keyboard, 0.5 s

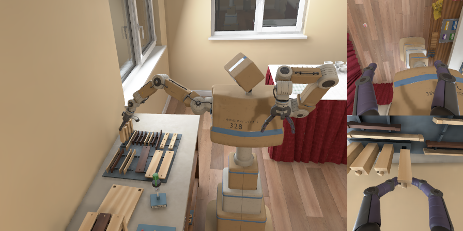R -439 1103 1751, -50 86 8, -19 -2 -98, 21, tips 0 -19 145, 0 19 145. L 474 832 1223, 0 100 0, -99 0 16, 126, tips 0 75 146, 0 -74 147. Base. Camera 1271, -3 50 86, 100 6 0

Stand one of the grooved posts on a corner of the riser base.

R> d31 r30 s94 q17 x15
